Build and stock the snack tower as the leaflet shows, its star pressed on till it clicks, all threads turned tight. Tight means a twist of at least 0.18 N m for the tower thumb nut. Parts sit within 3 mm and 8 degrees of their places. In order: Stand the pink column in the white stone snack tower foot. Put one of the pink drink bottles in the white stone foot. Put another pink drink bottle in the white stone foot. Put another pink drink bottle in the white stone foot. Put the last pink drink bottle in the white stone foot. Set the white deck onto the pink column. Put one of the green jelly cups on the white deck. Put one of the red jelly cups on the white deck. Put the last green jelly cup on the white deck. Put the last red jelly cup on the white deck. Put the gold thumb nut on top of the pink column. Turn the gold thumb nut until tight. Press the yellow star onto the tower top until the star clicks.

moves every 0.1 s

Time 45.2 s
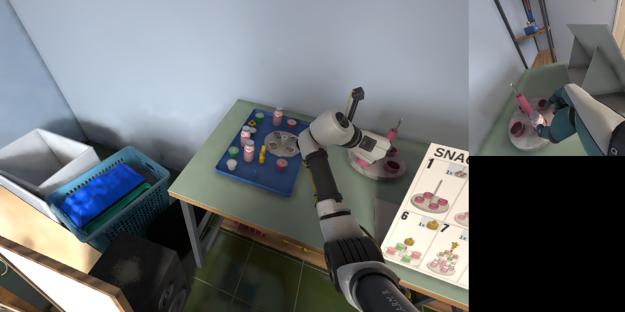C546 R604613373546563563581498442024t515519624i515574625m507543574r490540566l479539560e560618284 E486537

R472477484501482500500
R470478486501482500500
R468480490502482499500
R466483494502481499500
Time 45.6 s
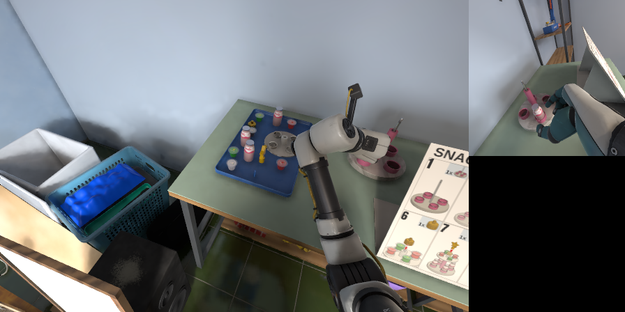C546 R592604368528561574594499466024t515519624i515574625m507543574r490540566l479539559e560623277 E486537

R464486498501481500500
R463489502501482500500
R463492506502482500500
R463496509502481500500
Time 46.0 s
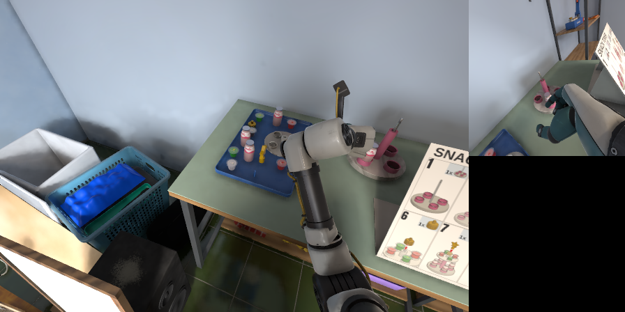C546 R576599369507560580600499492024t515519624i515574625m507543574r490540566l479539559e553627274 E486537

R464499511502481500500
R465502513502481500500
R465505514502482500500
R466508516502482501500
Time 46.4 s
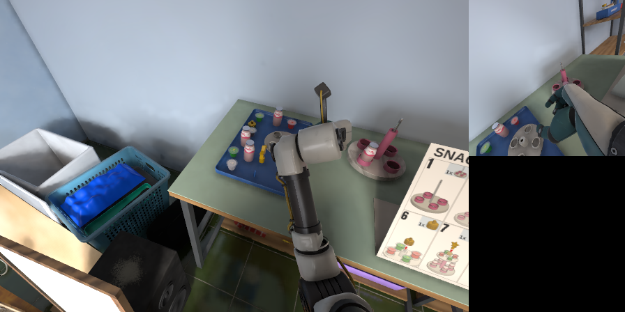C546 R560600375485558580598499519024t515519624i515574625m507543574r490540566l479539559e546628273 E486537

R467511517501481501500
R468512517501481501500
R469513517502481501500
R470515518502481501500
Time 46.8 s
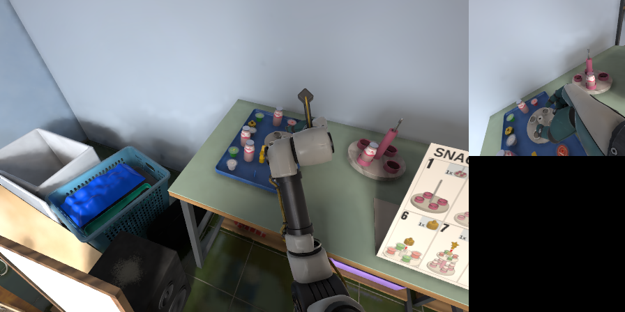C546 R546605382463556574589500545024t515519624i515574625m507543574r490540566l479539559e543629272 E486537

R471516519501482501500
R471517519501482501500
R472518519501481501500
R473519519501481501500
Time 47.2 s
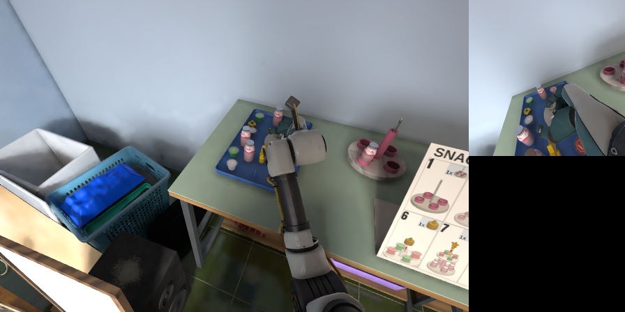C546 R533613390444555562574500567024t515519624i515574625m507543574r490540566l479539559e543628273 E486537

R475518519501483501500
R478516517501485501500
R484512511501489501500
R493505505501494500500
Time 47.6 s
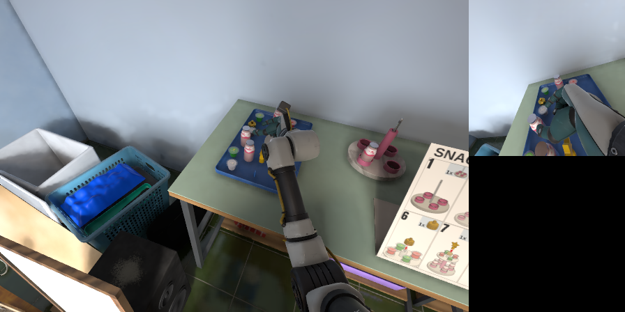C546 R523619397431553549558500582024t515519624i515574625m507543574r490540566l479539559e543626277 E486537

hold
R500499499
hold
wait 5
R499500499
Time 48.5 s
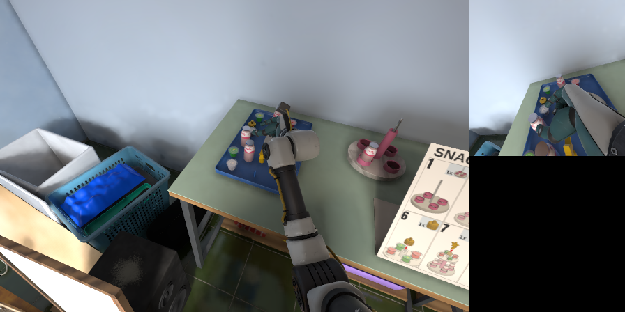C546 R523620397430553548556500583024t515519624i515574625m507543574r490540566l479539559e543625278 E486537

hold
hold
hold
R493505503
R487510507
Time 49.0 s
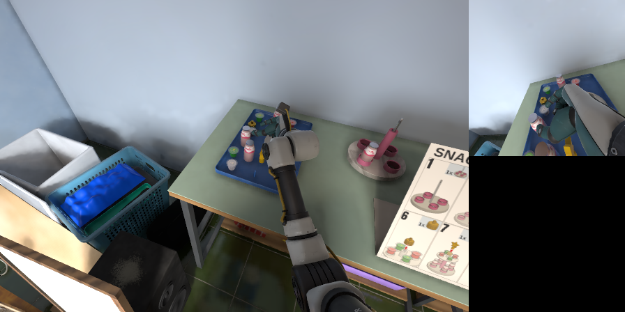C546 R522621398430553548556500583024t515519624i515574625m507543574r490540566l479539559e542625278 E486537

R483513510
R483513510
R484512509
R487508507
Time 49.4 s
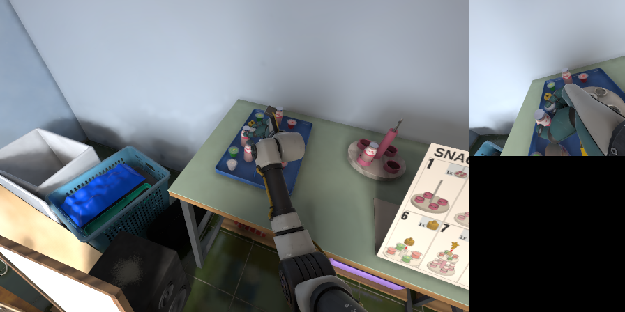C546 R515626403430553548556500583024t515519624i515574625m507543574r490540566l479539559e536623280 E486537

R492504503
hold
hold
hold
Rt500505500i500496500
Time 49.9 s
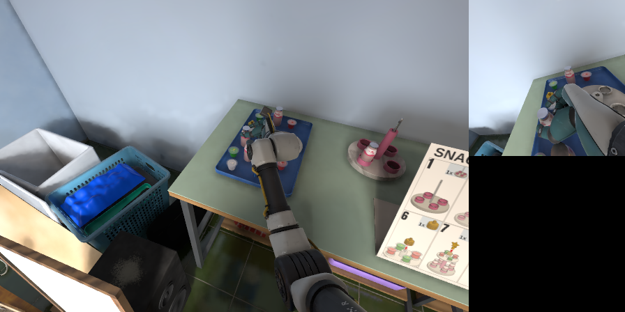C546 R514628404430553548556500583024t515519624i515574625m507543574r490540566l479539559e535623281 E486537

hold
Ri500496500
Rt500504500i500496500
Rt500504500i500496500
